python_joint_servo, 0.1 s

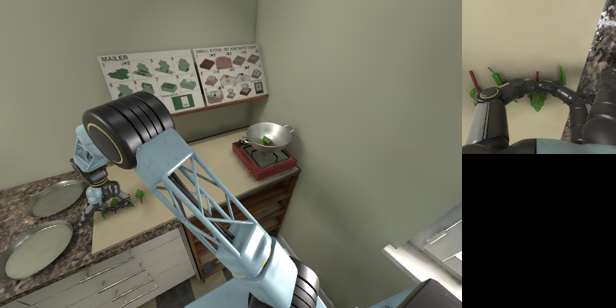R joints -35 40 -1 89 5 49 -60, 673 438 23, 0 7 -100, -2 100 7, 0, tips 0 -14 158, 30 117 163, 0 6 160, -30 115 165. Torso joints 472. Camera 17 165 725, 70 -35 -63, -45 -89 0
arm.servo_j([-0.606, 0.702, -0.013, 1.549, 0.092, 0.849, -1.055])
arm.gripper.move(0.000)
arm.move_thumb(0.000, -0.014, 0.158)
arm.move_index(0.030, 0.117, 0.163)
arm.move_middle(0.000, 0.006, 0.160)
arm.move_ring(-0.030, 0.115, 0.165)
torso.move(0.472)

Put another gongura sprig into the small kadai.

arm.servo_j([-0.605, 0.690, -0.012, 1.545, 0.091, 0.865, -1.053])
arm.move_thumb(0.000, -0.007, 0.154)
arm.move_index(0.030, 0.109, 0.169)
arm.move_middle(0.000, -0.005, 0.154)
arm.move_ring(-0.030, 0.109, 0.169)
